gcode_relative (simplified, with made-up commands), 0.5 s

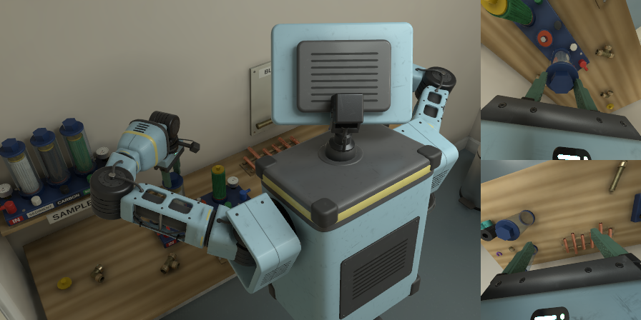R 402 -331 269, 0 1 -100, 0 100 1, 110. L 470 250 221, 0 1 -100, -60 80 1, 52. Base. Camera -510 582 1190, 64 -38 -67, -53 -85 -2

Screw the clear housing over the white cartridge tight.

T2 G91 G1 X0.1 Y-0.2 Z-0.7 A0.0 B-0.5 C38.3 S51.6
